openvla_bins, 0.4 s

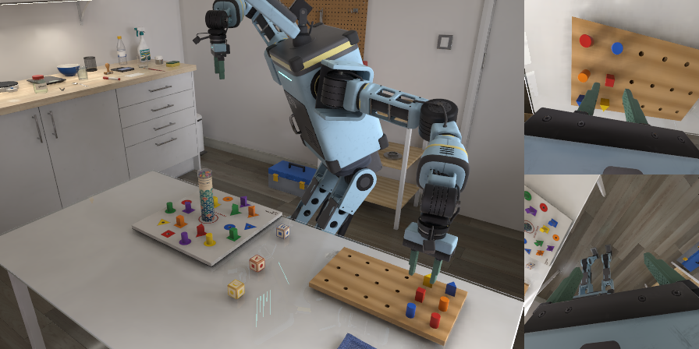R -174 -416 1760, 1 91 41, -24 -40 88, 110. L 401 248 1070, -1 91 42, -79 -27 55, 42. Base. Camera 778, -1 -91 -42

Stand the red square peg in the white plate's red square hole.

128 128 128 128 128 128 255 130 144 134 128 128 128 96 128 128 128
